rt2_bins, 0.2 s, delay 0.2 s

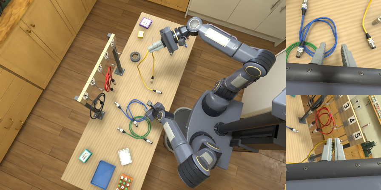R 538 -158 458, 71 59 -38, 59 -22 77, 5. L 463 56 138, 52 -24 -82, -43 -90 0, 34. Base. Camera 403 282 1222, 11 -26 -96, -93 -37 -1

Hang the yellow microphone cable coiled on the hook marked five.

0 148 135 118 118 123 129 254 128 128 128 128 128 128 175 128 128 128
